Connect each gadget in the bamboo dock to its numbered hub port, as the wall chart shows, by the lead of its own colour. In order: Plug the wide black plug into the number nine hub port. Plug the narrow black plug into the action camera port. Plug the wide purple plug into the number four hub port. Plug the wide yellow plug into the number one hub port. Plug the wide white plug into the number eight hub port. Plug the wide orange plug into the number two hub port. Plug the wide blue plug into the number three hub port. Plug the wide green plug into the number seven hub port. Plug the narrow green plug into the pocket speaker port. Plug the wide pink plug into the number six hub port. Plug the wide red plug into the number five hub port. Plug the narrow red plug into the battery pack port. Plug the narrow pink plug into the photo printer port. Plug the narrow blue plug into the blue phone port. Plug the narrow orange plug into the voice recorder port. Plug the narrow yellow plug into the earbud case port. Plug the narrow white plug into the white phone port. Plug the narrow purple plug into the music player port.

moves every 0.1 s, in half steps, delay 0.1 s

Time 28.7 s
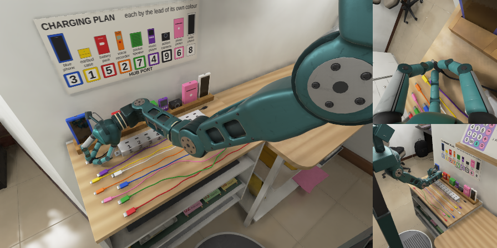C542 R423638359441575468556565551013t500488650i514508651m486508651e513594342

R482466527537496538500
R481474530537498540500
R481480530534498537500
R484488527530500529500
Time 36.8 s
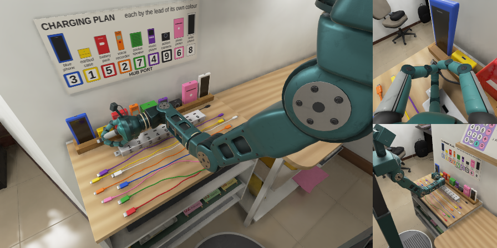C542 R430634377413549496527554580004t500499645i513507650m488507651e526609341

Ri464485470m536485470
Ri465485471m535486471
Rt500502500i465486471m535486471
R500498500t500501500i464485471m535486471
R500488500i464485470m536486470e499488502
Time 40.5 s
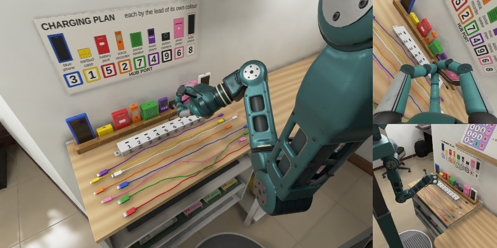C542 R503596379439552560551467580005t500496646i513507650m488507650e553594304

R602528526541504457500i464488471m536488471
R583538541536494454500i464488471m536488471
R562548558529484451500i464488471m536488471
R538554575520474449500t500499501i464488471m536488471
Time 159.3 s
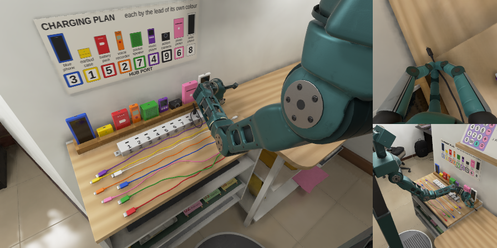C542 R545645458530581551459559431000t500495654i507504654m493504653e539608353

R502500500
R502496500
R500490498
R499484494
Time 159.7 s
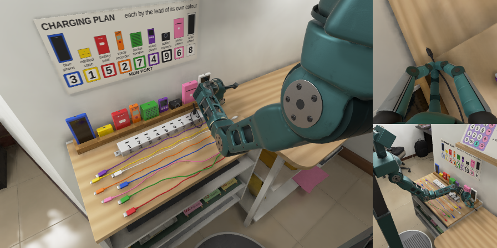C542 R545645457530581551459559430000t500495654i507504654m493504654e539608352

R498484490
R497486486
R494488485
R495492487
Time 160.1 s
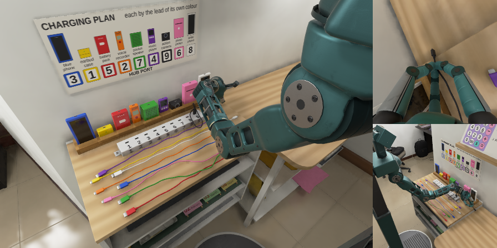C542 R545642456530581551459559430000t500495654i507504654m493504654e539609351

hold
hold
hold
hold
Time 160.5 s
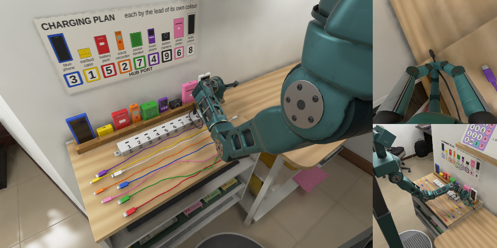C542 R544641454530581551459559430000t500495654i507504654m493504654e539610349

R499496494498504500500
R497492488499510502500
R494490483499514502500
R491492482498516500500
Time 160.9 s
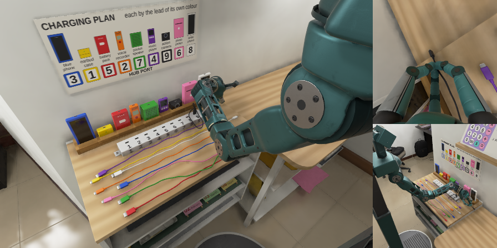C542 R544640453531581549456558432000t500495654i507504654m493504654e538610350

R491496480498518500500
R488500478497518503500
R488506476497518503500
R490512478496518501500
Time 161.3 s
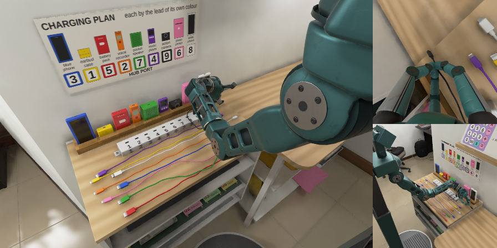C542 R541639447536583543446556438000t500495654i507504654m493504654e535608351

R491516482496516501500
R493518487498510500500
R493518489
R496516493500502500500
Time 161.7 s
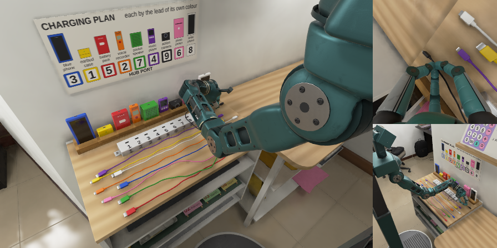C542 R540642444540584538440555442000t500495654i507504654m493504654e533607351

R499512496
R500508498
hold
hold
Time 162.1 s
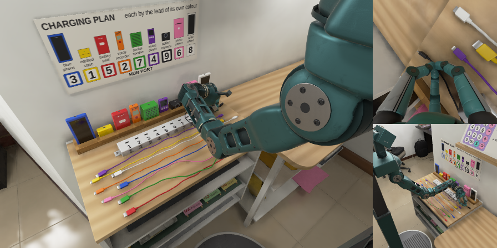C542 R539645443540583538439555443000t500495654i507504654m493504653e533608351

hold
Rt500509495i488493493m512493493
Rt500501497i496497496m505497496
Rt500493498i503502498m497502498
Rt500491499i506503499m495503499
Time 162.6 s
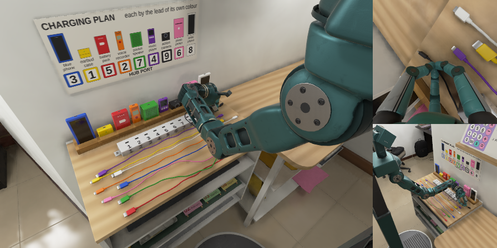C542 R539645443540584538439555443000t500495653i507504654m493504653e533608351

Rt500492500i506503499m494503499
Rt500496501i505503500m495503500
hold
Ri503502501m497502501
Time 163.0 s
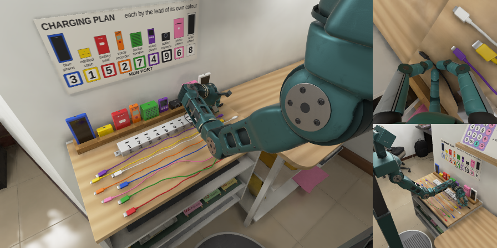C542 R539645443540584538439555443011t500486652i512507651m488507651e533608350

hold
Ri502501502m498501502
R500500500i502501502
hold
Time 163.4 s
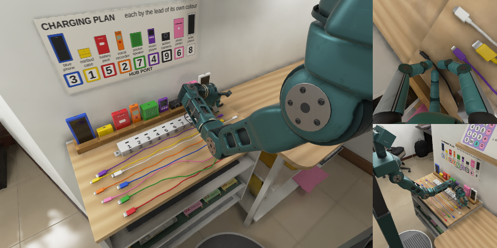C542 R539645443540584538439555443013t500485653i513507652m487508652e533608350

R500498500
R500494500
R500492500i501500501m500500501
R500490500i499499500m501499500
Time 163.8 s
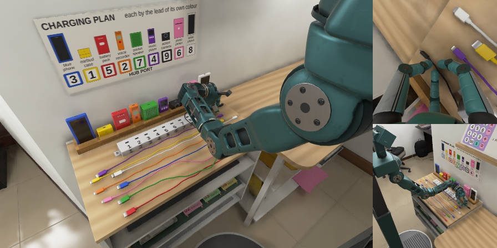C542 R539644443540584538439555442015t500485653i514508653m486508653e533608350

R500490500i498499499m502499499
hold
hold
hold
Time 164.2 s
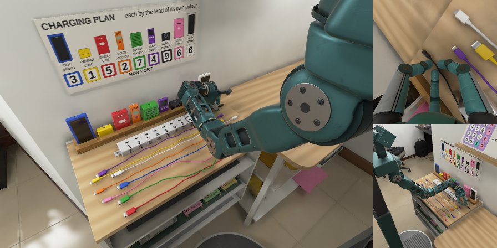C542 R539643443540584538439555443013t500485653i513507653m487507653e533608351

hold
R509494504506500507500t500503500i497498500m503498500
R519488510514500513500t500505498i494497497m505497497
R526488512519500518500t500502500i498499500m502499500
R528492513523500519500t500504498i495497497m505497497
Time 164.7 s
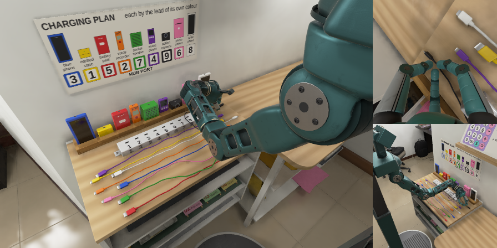C542 R541641444536583542437555445008t500488652i510506652m490506652e535609349

R530498513524500521500t500508496i490494495m510494495
R526504512524500521500t500501500i499500500m501500500
R521508509524500521500t500503499i496498498m504498498
R514508505521500519500t500497502i503502502m497502502
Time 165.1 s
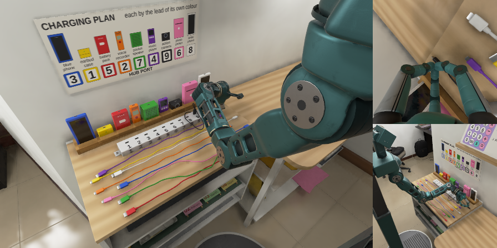C542 R547641447523579556428553455000t500491651i507504650m493504650e540613344

R507504502513500511500
hold
hold
hold
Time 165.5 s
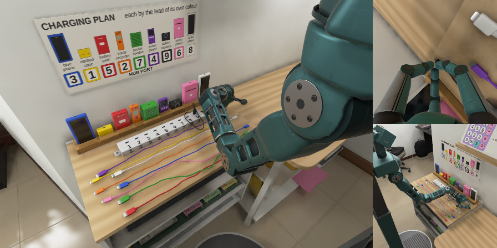C542 R548641448516575564423551460005t500489653i509505652m491505652e543615341

hold
R502502500500498498500t500499500i502501500m498501500
R504504499500496498500
R504504499498496499500t500499500
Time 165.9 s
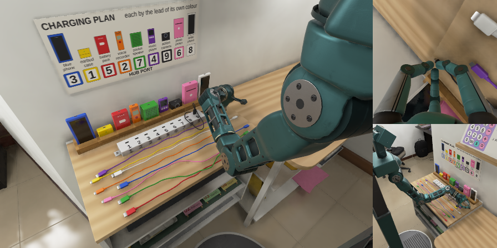C542 R549642448516575564424551459007t500488653i510506652m490506652e543615340

R502504500
R500506500
R500508500
R500510500
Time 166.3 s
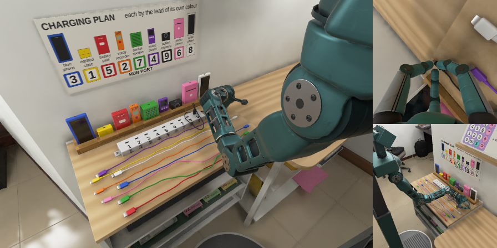C542 R549643448516576563425551458009t500488653i511507652m489507652e544616340

R500510500
R498508500
R498508500499500496500m500500501
R497508503499502494500
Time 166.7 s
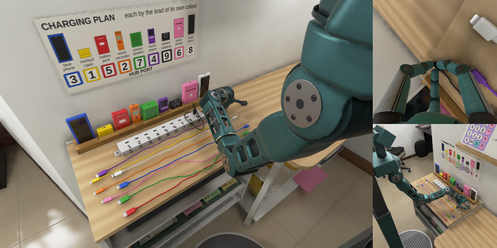C542 R549644448516575564425552458009t500487653i511507652m489506652e543615340

R495508503496502491500
R495510503495504487500
R497512503496504484500m498501502
hold
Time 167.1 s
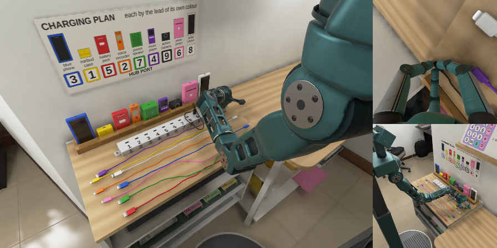C542 R548644449523575563429557459008t500487653i511507652m490506652e541614343

hold
R501508498498500499500
hold
Rm501499499
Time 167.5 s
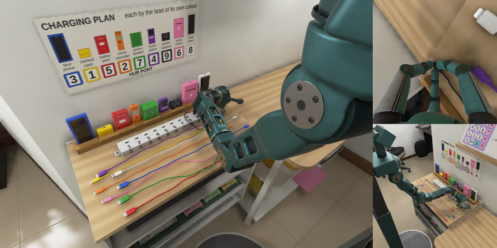C542 R548644449525574562430558459010t500487653i511506652m487507654e541614343

Ri500500501m502499499
hold
Rm503499499
hold
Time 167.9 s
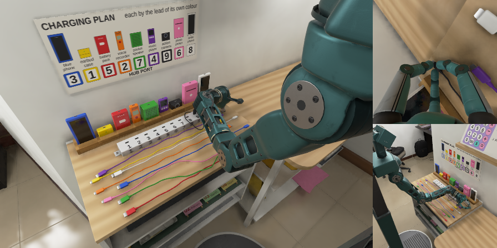C542 R548644449525574562430559459010t500487653i511506652m487508653e541614343

R502508500498500499500m503498498
R500510500496504491500i501501500
R498512500493506481500m503498498
R496512501492506475500m503498499
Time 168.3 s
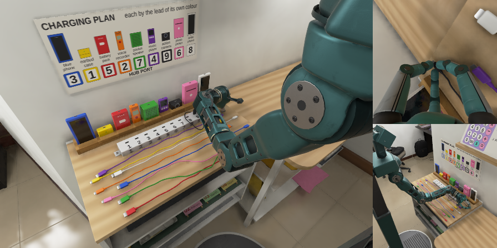C542 R548644449528574561431560459009t500487653i510506653m488507653e540613344

R494514501491508473500
R494514501489506474500
R496514501489504474500
R498514500488504478500i501501501
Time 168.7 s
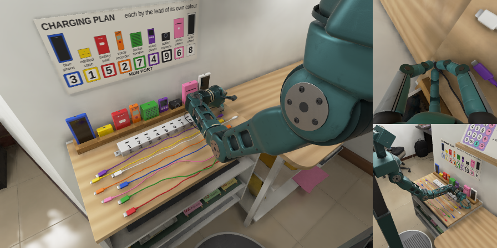C542 R547644450544570556442570459009t500487653i511506652m489507652e535609350

R498516500489504480500
R500516498490502484500
R501514498493500489500m503498500
R503514497495500495500
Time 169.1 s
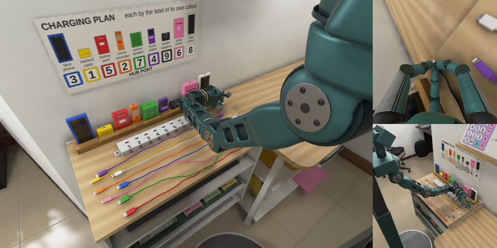C542 R546645450556566551452575456009t500487653i511506652m488507652e531604355

R503514497
hold
Rm504498498
hold
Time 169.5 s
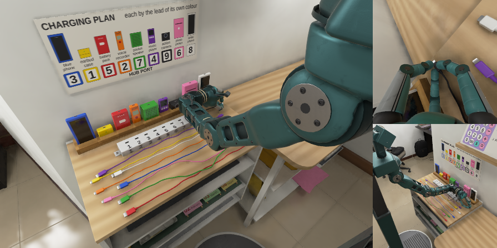C542 R546645450557565550453576455009t500487653i511506652m488507653e531604355

hold
hold
hold
R505514497500502502500t500498500i503502502m502499499
R505514497503502505500
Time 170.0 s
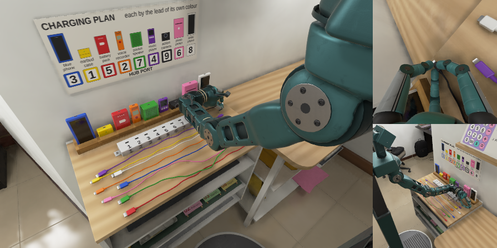C542 R546645450557565550453576455009t500487653i511506652m489507653e531604355

R507514496506500509500
R507514496506500509500i504502501m502499498
hold
R504512499
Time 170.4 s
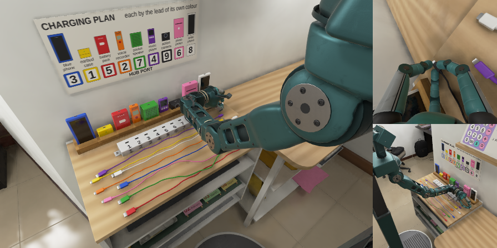C542 R546645450554565554450576459012t500486653i512507653m488507652e532606353

Rm502499499
Ri504502502m503498499
hold
hold
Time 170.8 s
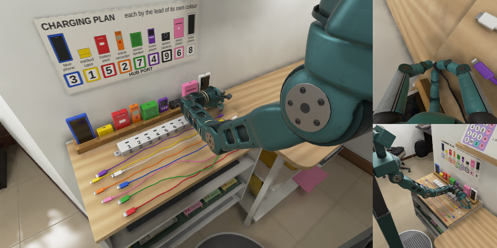C542 R546645450554565554449576459012t500486653i512507652m487508652e532606353

R502510500498500499500t500502500m502499499
R502508500t500503499i499499500m504498498
R502508500498500499500t500506497i494497497m508495496
Rt500506497i493496497m509495496
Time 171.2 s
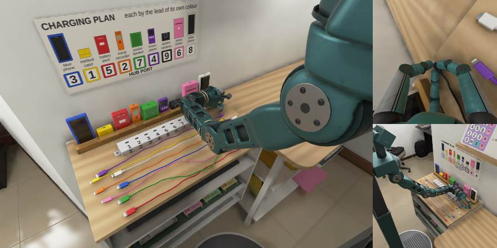C542 R546645450554565553450576458012t500487652i512507652m487508652e532605353

R502506500498500499500i493496497
Rt500502499i493496497m508495496
R502506500
hold
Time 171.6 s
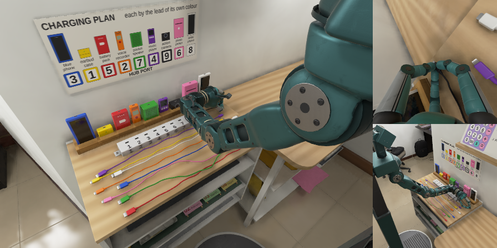C542 R546645450555565553451576458006t500493649i511506652m487507652e532605354

hold
R502504500
R502500500
R502498500
R502496500
R500494500i493496496
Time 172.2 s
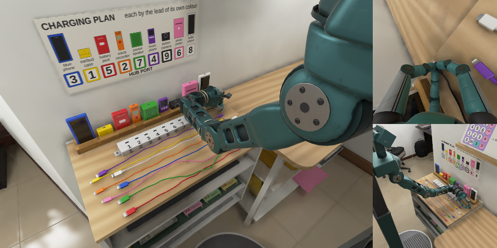C542 R546645450555565553451576457006t500493649i511506652m487507652e532605353

R500490500
R500488500503502503500m506496497
R498484500510504508500
R494482501518504514500
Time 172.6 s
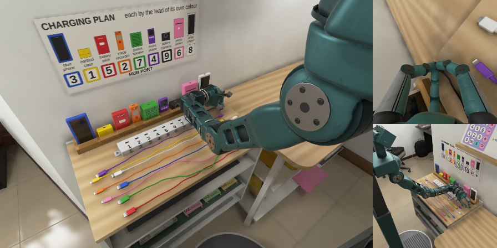C542 R546643450554565553450576458003t500493649i510506652m491505651e532606353

R492482502521504519500
R489486505524506523500
R487488505526506522500
R484490508526506520500
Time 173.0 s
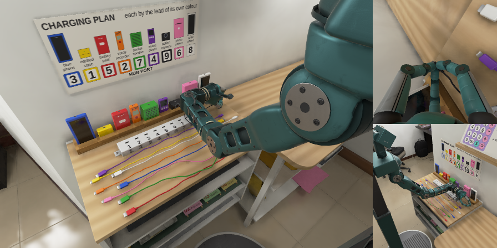C542 R545639451548563561438573472003t500493649i510506652m491505650e533607351

R484494508526506520500
R482496509526506522500
R484498508526506522500
R485500508526506520500
